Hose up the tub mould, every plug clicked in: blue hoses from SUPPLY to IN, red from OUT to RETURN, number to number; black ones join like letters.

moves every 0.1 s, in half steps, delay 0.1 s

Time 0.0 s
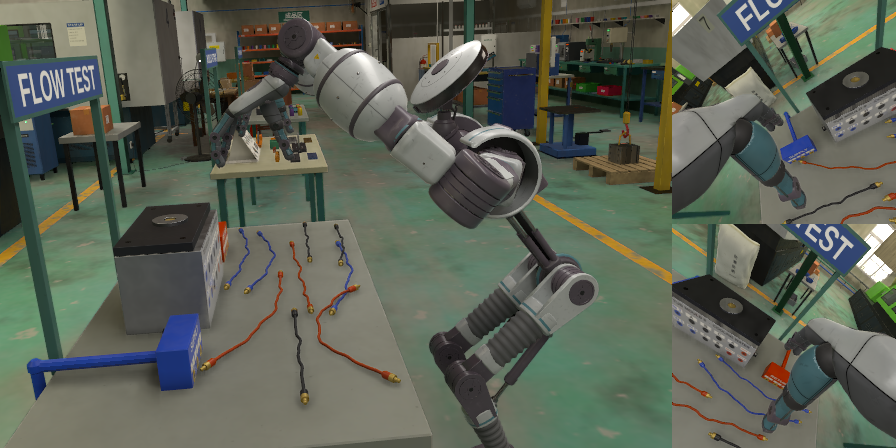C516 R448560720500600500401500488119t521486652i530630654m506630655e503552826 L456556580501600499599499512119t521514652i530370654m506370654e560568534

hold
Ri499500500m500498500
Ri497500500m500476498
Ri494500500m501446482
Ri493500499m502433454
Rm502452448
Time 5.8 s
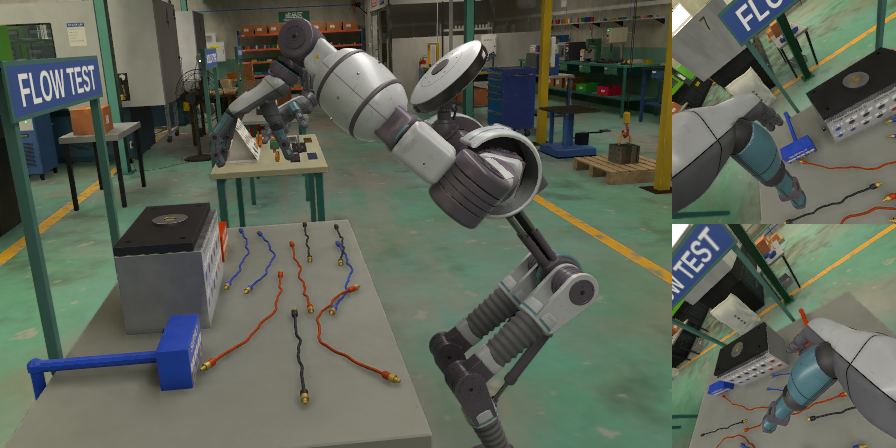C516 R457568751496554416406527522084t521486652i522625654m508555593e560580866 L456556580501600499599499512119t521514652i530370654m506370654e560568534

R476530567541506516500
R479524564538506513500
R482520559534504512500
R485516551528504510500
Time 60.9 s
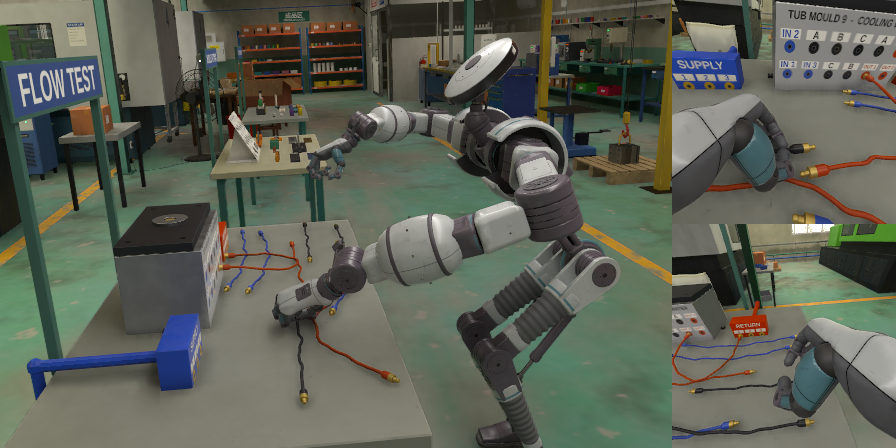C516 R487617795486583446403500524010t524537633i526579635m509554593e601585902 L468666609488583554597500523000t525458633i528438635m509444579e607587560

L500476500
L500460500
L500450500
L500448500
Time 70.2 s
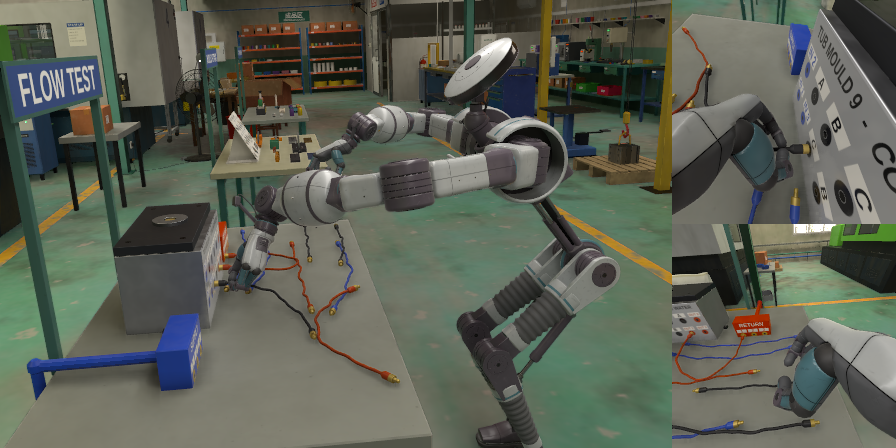C516 R487618788487583446403500523010t524537633i526579635m509554593e595584901 L424655646440580511477470593001t525459633i527428635m509447587e539580600

R501516396500492500500 L508490497i499492500
R500516386500492500500e391484465 L517482494500502500500t500502500i500497500
R501516382500492500500 L530470490500506500500
R501516382501492502500 L548462480498510501500t500499500e544476456
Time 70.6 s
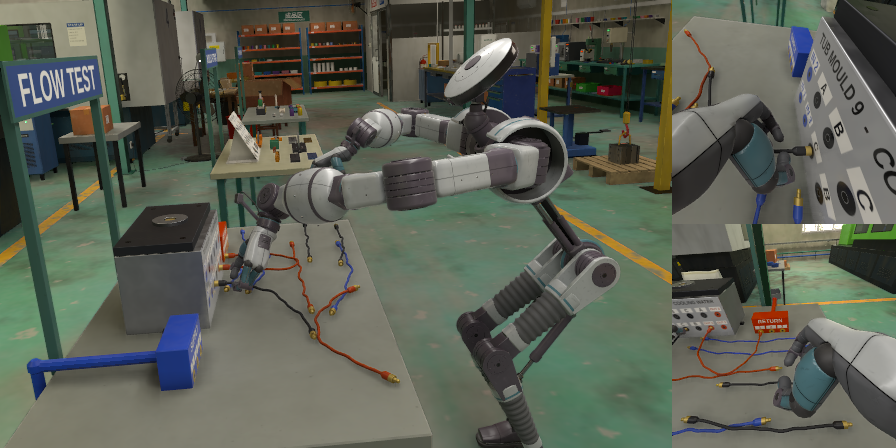C516 R487621766490583445402500518010t524537633i526579635m509554593e574582894 L427652645440580511479471593011t524464633i526420635m509446592e542579597

R501516382500492500500 L566452470496514499500e561466444
R501518382500492500500 L580454461496520499500
R501518382500492500500 L586454455494526500500
R501520382500492500500e391502418 L590460447493530498500
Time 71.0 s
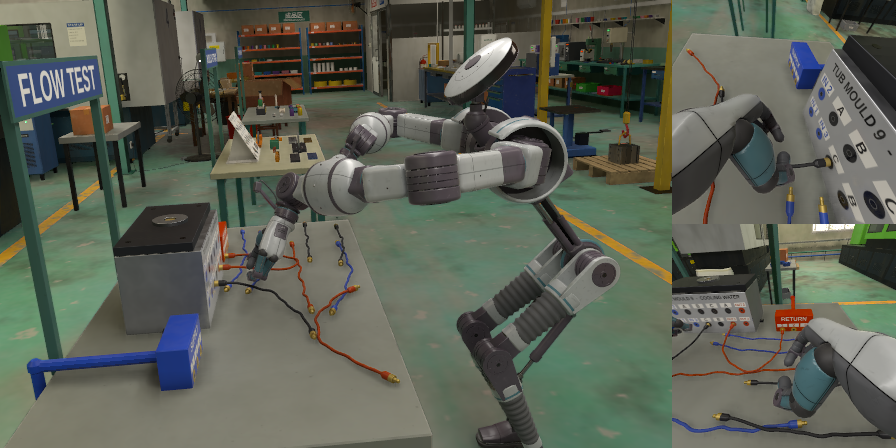C516 R488625742494583445401500512010t524537633i526579635m509554593e551581881 L442643638442580516491474596010t524463633i526420635m509446592e557574584

R501516382501492502500e396500415 L587460439493530498500
R501516384501492502500e402500408 L585464434493530498500e624498429
R501518384500492500500e408504402 L583466432494530500500e629502438
R499516382500492500500e413506398 L582464430494530500500
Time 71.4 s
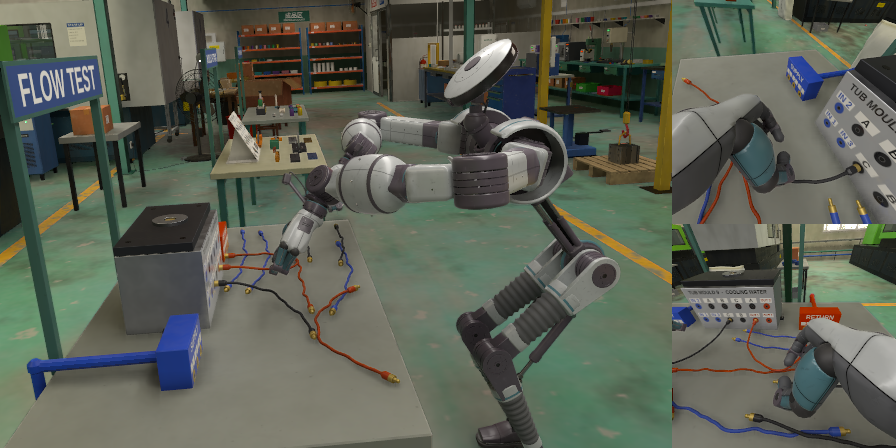C516 R488628719497583444400500506010t524537633i526579635m509554593e531581863 L459635625446581523511480597010t524463633i526420635m509446592e581573569

R499520382500492500500e420510398 L582468429494528500500
R501518382501492502500e427510394 L582466429494528502500
R501518384501492502500e435510393 L582468429494530502500
R501516382498492501500e442510389 L582466429493530504500
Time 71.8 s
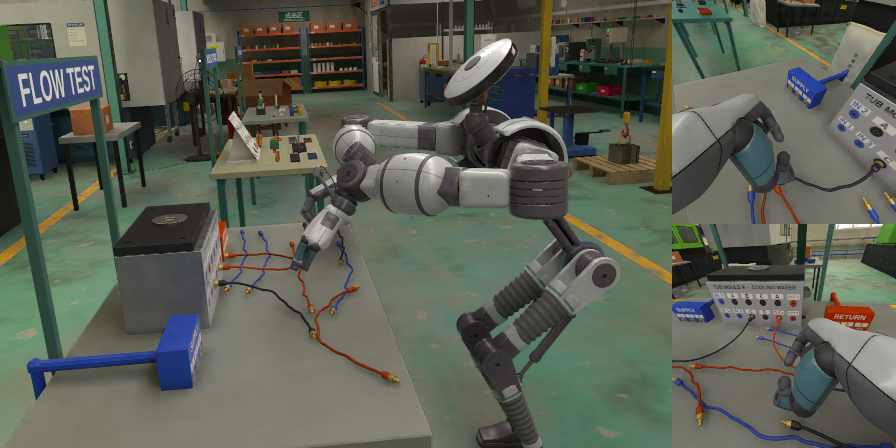C516 R488632695500583445400500500010t524537633i526579635m509554593e516583841 L476628611451582529530485594010t524463633i526420635m509446592e609578560

R501518384498492501500 L582468429493530504500
R501518384500492500500 L580468429495530504500
R499516384501492502500 L580466429495530504500
R499518382501492502500e467510389 L582466429495530504500
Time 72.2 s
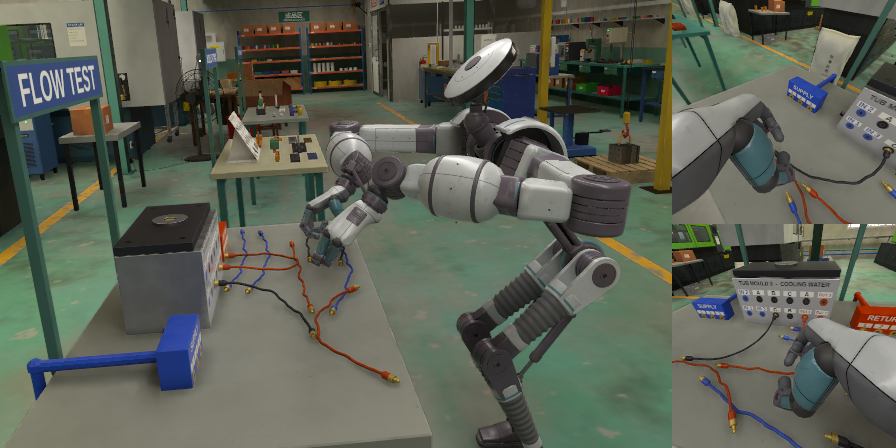C516 R488635671503583445400500495010t524537633i526579635m509554593e506586819 L492621597456583535549490586010t524463633i526420635m509446592e637588558

R499518382498492501500e474510389 L582466429493530504500
R499516382498492501500e480510389 L580466429496530506500
R499518384498492501500e484514389 L580468429496530506500e600534528
R499516384499492503500 L576468430496528506500e591526527
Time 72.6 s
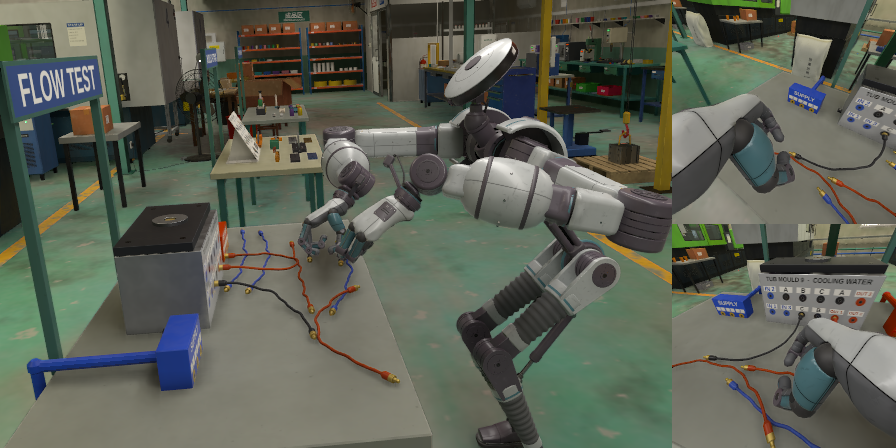C516 R488639648507583445401500489010t524537633i526579635m509554593e502587797 L509615582460583540566496575010t524463633i526420635m509446592e660597562

R501518384499492503500 L570472439495526504500e569526523
R499516382499494503500 L556476452497522503500
R499518382500494500500 L537484467497516503500
R497518383500492500500 L520490479
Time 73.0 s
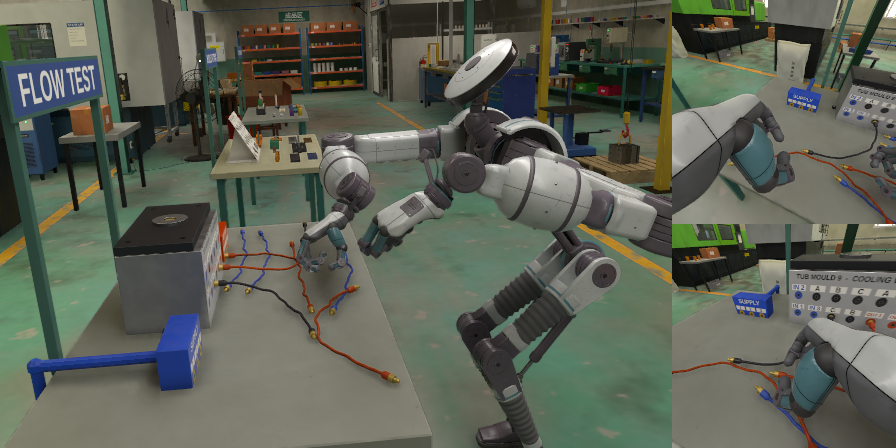C516 R489643624509583446401500483010t524537633i526579635m509554593e501590774 L521610572464583543577500564010t524463633i526420635m509446592e671601566

R498518385498492501500e517532393 L510498492500504500500
R496522394498494501500e522556402
R490530406498494501500e523554418
R484536427 L498500501
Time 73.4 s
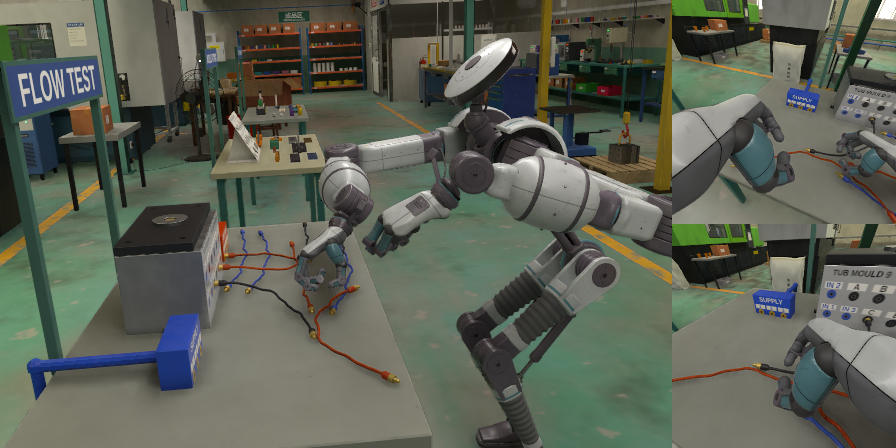C516 R489647602513584447402501478010t524537633i526579635m509554593e505598754 L522610571465583543578500563010t524463633i526420635m509446592e672601567

R481534449
R484532472499500503500
R485522488
R489512497
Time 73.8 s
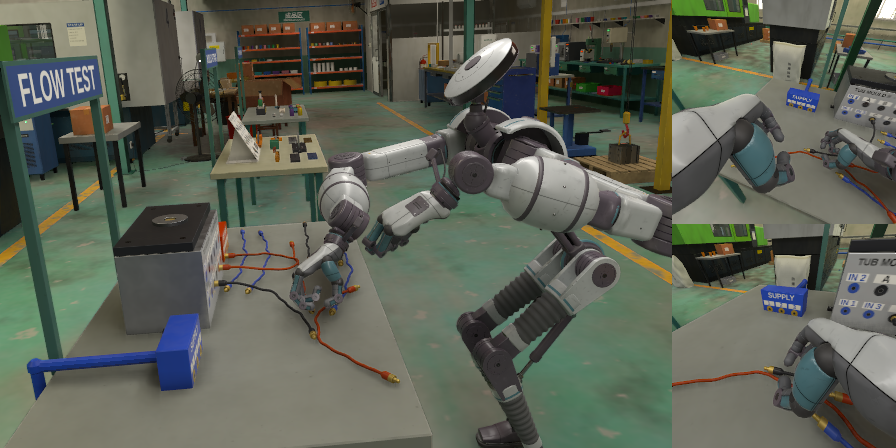C516 R486653595513584447403500477010t524537633i526579635m509554593e508602747 L522609571465583543578500563010t524463633i526420635m509446592e672601567

L500500500
hold
hold
hold
hold
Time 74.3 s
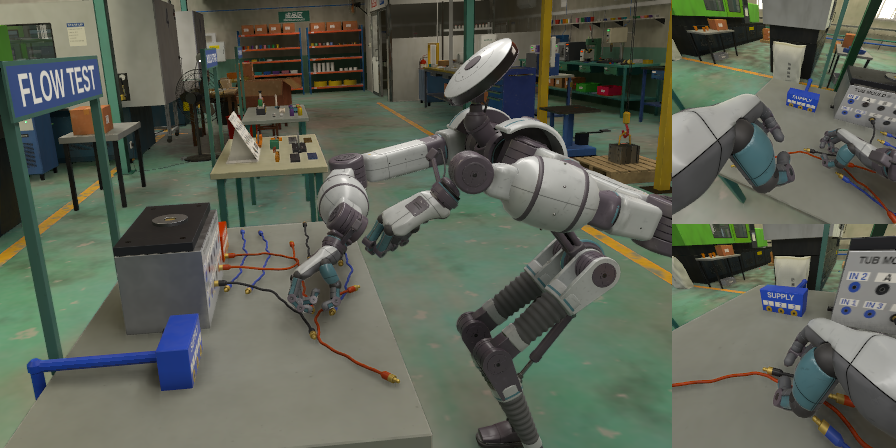C516 R485654595513583446403500477010t524537633i526579635m509554593e508602747 L522609571465583543578500563010t524463633i526420635m509446592e672601567

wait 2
R496508499
R489516499
R480528498499502498500
R477532495
R477534493
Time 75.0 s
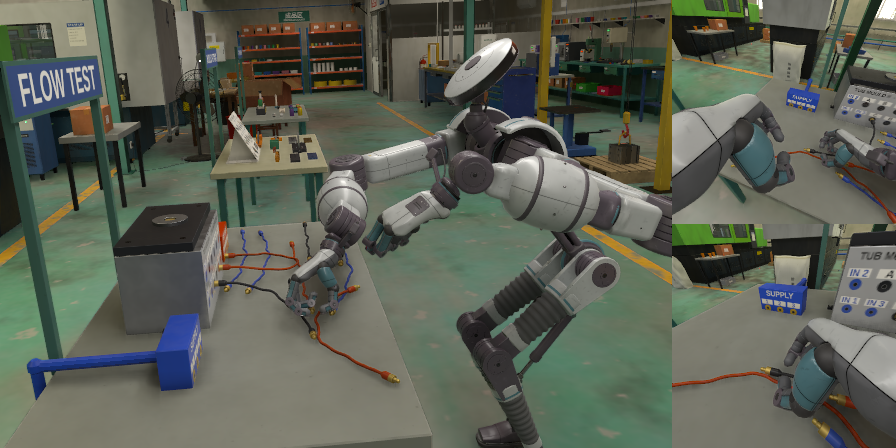C516 R482658594513583446403501478010t524537633i526579635m509554593e508605746 L522609571465583543578500563010t524463633i526420635m509446592e672601567

R480530492
R485524494
R492518496
R499510498
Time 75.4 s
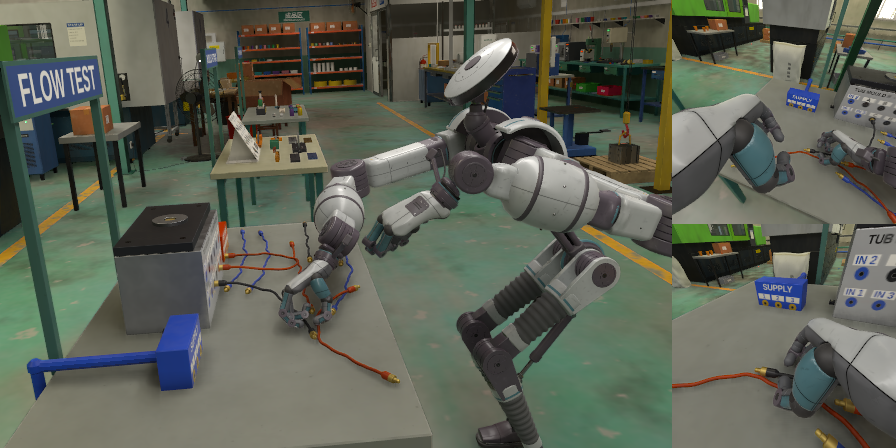C516 R479663593513583446403501478010t524537633i526579635m509554593e510608744 L522609571465583543578500563010t524463633i526420635m509446592e672601567

R508506499
R511506501t500500501
R511506503
hold
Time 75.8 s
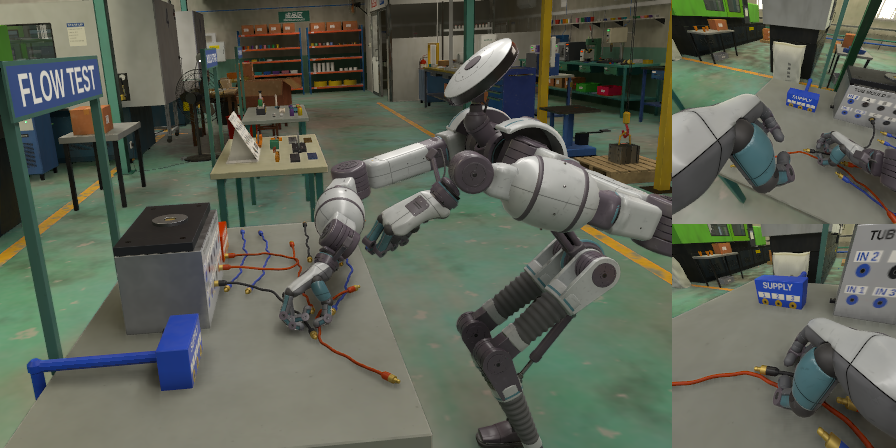C516 R480664593513583446402501478008t525538632i526579635m509554593e510608744 L522609571465583543578500563010t524463633i526420635m509446592e672601567

hold
Rt498497502
hold
Rt497496502
Rt498501501i500497500
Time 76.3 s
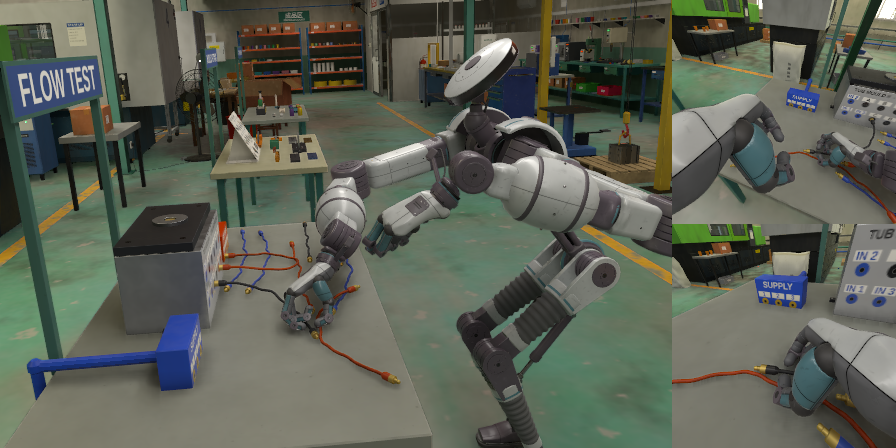C516 R480664593513583446402501478007t525539633i526579635m509554593e510608744 L522609571465583543578500563010t524463633i526420635m509446592e672601567

R502506499t499503501i501495500
hold
Rt499503500i500495500
Rt499502500i500495500
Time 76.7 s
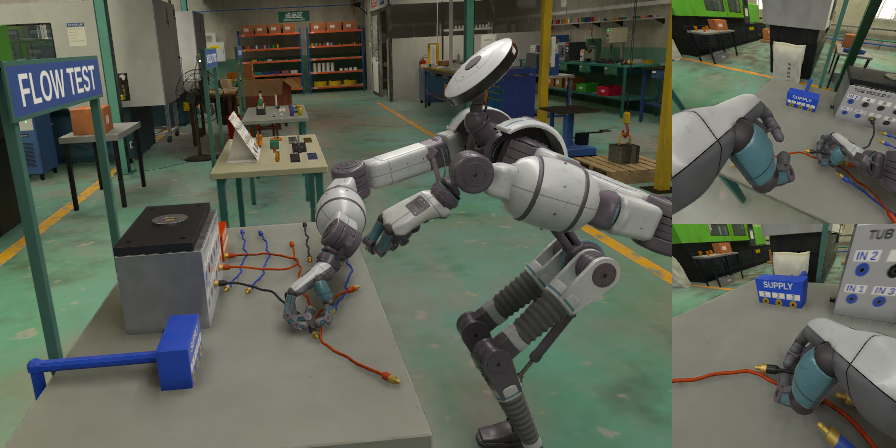C516 R481664593513583446402501478003t525541633i527575635m509554593e510608744 L522609571465583543578500563010t524463633i526420635m509446592e672601567

Rt499502500
Rt499503500i501495500
Ri501495500
Rt499504500i501495500
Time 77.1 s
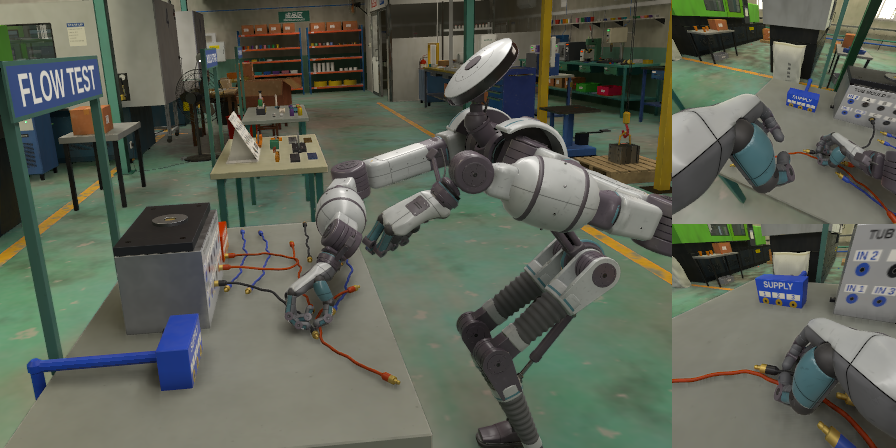C516 R481664593513583446402501478000t525544633i528568635m509554593e510608744 L522609571465583543578500563010t524463633i526420635m509446592e672601567

Ri500495500
Rt498499500i500495499
Rt499500500i500499499
Rt499507497i501494496m500500498
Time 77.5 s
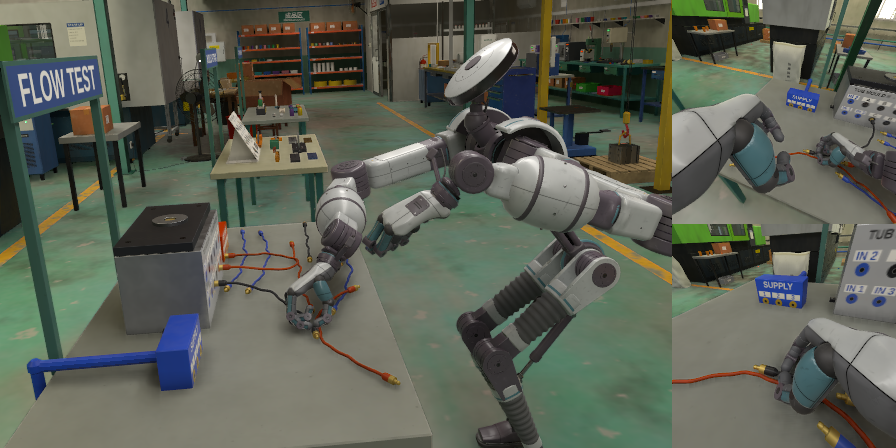C516 R481664593513583446402501478000t526543633i528565636m509554593e510608744 L522609571465583543578500563010t524463633i526420635m509446592e672601567

Rt500513495i502489493m500499496
Rt501517492i503485490
Rm500500496
R497498499m500500496
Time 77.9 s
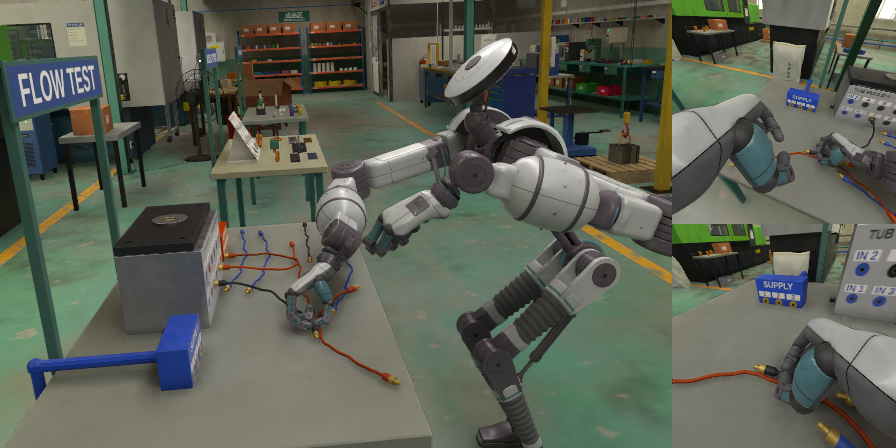C516 R481664593513583446402501478000t526545633i528566636m509553589e510608744 L522609571465583543578500563010t524463633i526420635m509446592e672601567

R497488499m500500496
R497472499m500500496
R500456500m500500496
R500448500m500500496
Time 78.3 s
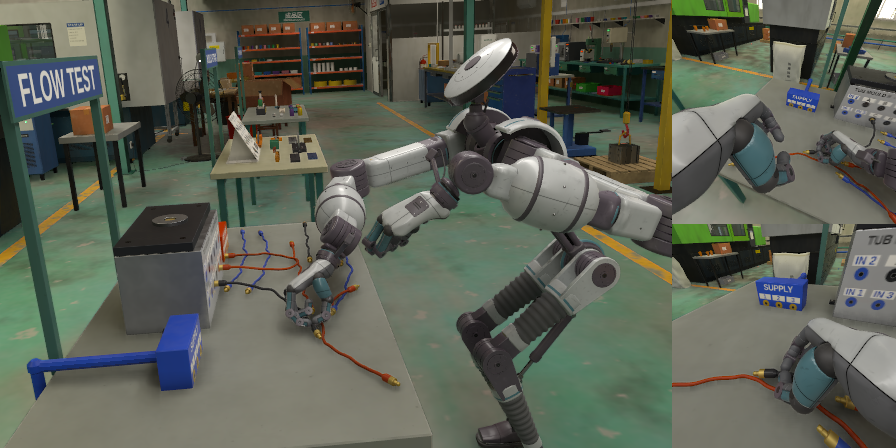C516 R480660593513583446402501478000t526545633i529566636m509554583e509605744 L522609571465583544578500563010t524463633i526420635m509446592e672601567

R500450500
R500460500m500501498
R500474500m500501498
R500488500m500502498
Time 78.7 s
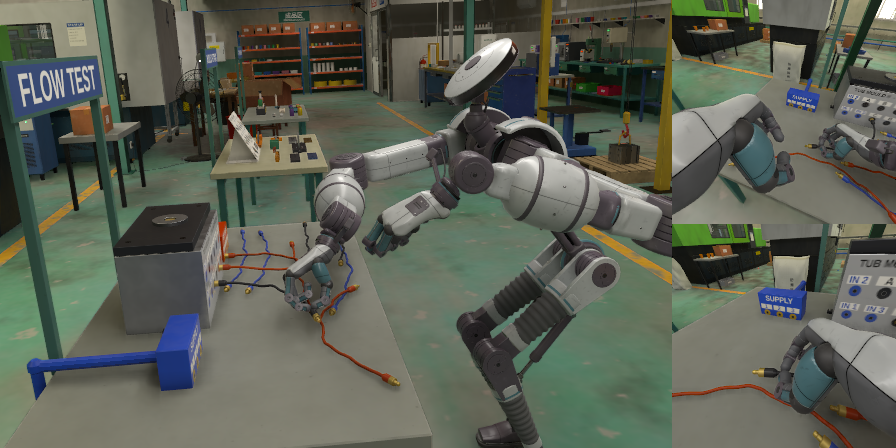C516 R481652593513583446402500478000t526545633i529566636m509554580e508602745 L522609571465583543578500563010t524463633i526420635m509446592e672601567

hold
hold
hold
hold
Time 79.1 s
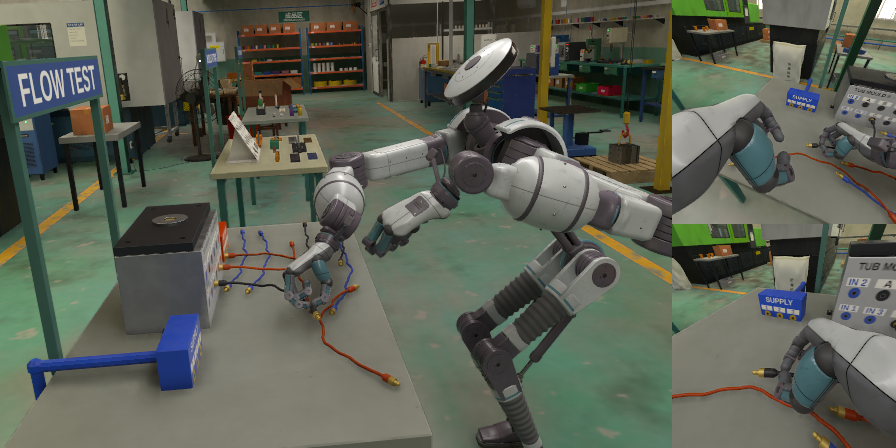C516 R481651593513583446402501478000t526545633i529566636m509556579e508601745 L522609571465583543578500563010t524463633i526420635m509446592e672601567

R497496505500504500500
R494492513499510498500
R490484522499518496500
R487478530498526494500
R483470537499534492500
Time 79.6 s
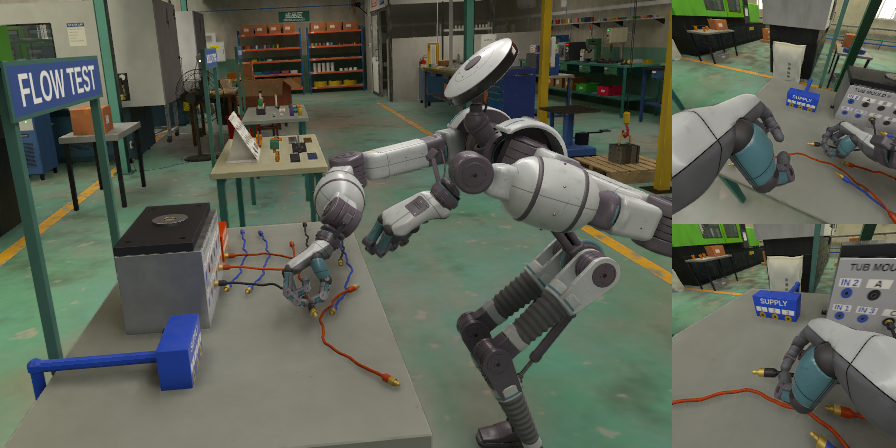C516 R479649596510582444401502486000t526545633i529566636m509556579e507600747 L522609571465583544578500563010t524463633i526420635m509446592e672601567

R478468543499538492500
R477468546499540492500
R478470547499540492500
R478474547499540490500
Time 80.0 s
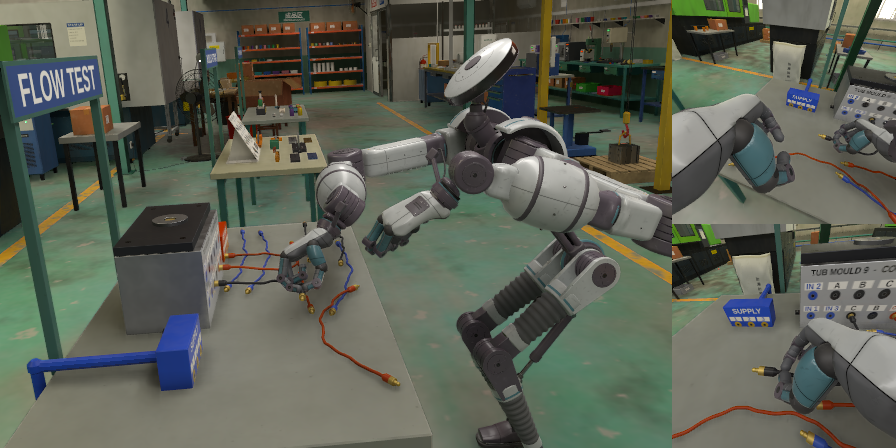C516 R474643604499581442401508512000t526545633i529566636m509556579e506597749 L522609571465583544578500563010t524463633i526420635m509446592e672601567

R477478550497542491500
R475482551497542491500
R475486552497540492500e496478508
R473488553496540493500e495464510
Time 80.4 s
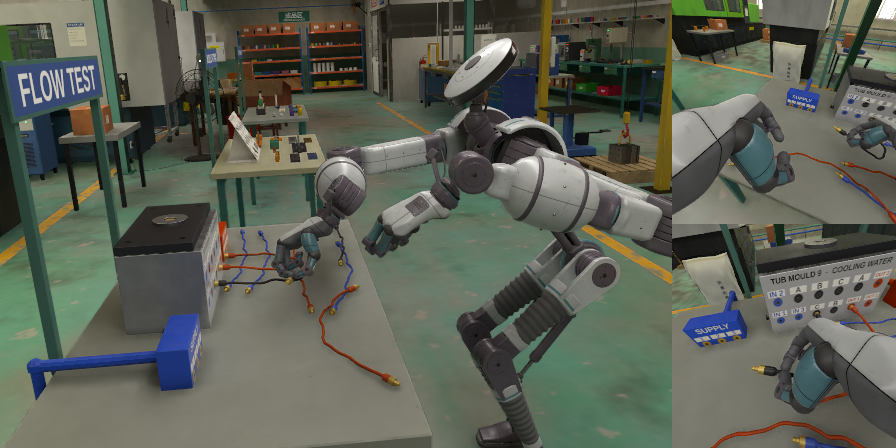C516 R470639613490580441408514536000t526545633i529566636m509556579e506596751 L522609571465583544578500563010t524463633i526420635m509446592e672601567

R472488556496542493500e496470512
R472490556495542491500
R473490553496540493500
R475492551494540494500
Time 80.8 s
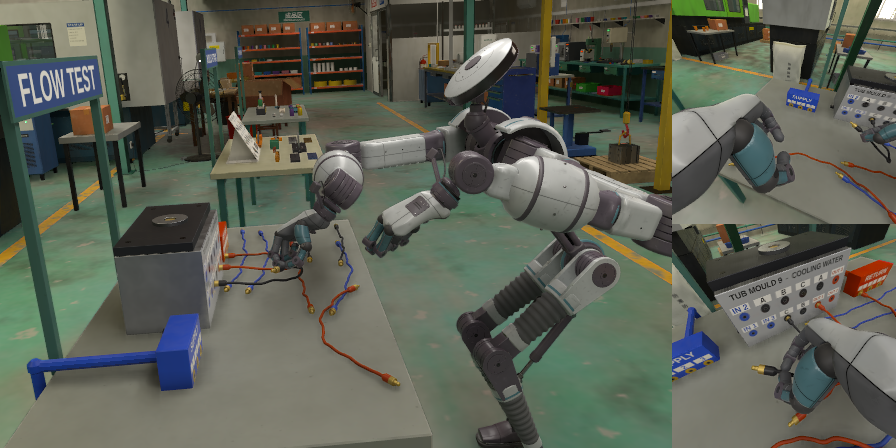C516 R464636624477579443422521559000t526545633i529566636m509556579e505591753 L522609571465583544578500563010t524463633i526420635m509446592e672601567

R475490551494540494500e498484507
R473490553492542494500e497468509
R472486554492542496500
R473492553492540496500e497484505
